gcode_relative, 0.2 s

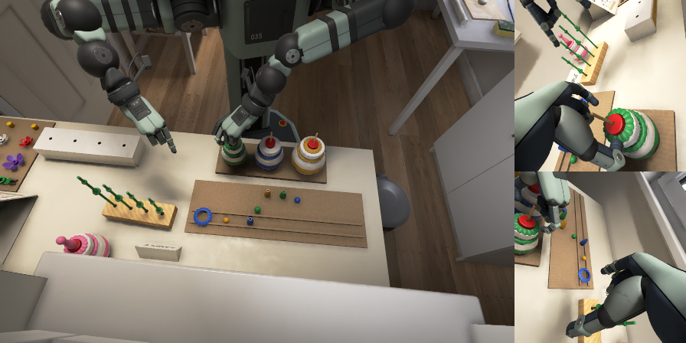R 405 -344 948, 0 1 -100, 87 50 0, 56, tips 13 -8 104, 13 86 105, 5 36 62, -8 34 55. L 389 -172 871, -9 -5 -99, -43 90 -1, 38, tips 13 -5 95, 13 -74 96, 5 -37 62, -8 -34 55. Base. Camera 817 -226 1478, -45 14 -88, 25 97 2

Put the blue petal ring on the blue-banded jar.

T1 G91 G1 X28.8 Y8.6 Z-26.2 A1.2 B0.6 C-2.8 S45.0
T1 M100 (thumb) 0.0 2.4 -3.2
T1 M100 (index) 0.0 -5.9 -5.0
T2 G91 G1 X0.8 Y9.1 Z34.0 A0.0 B0.0 C0.3 S38.5
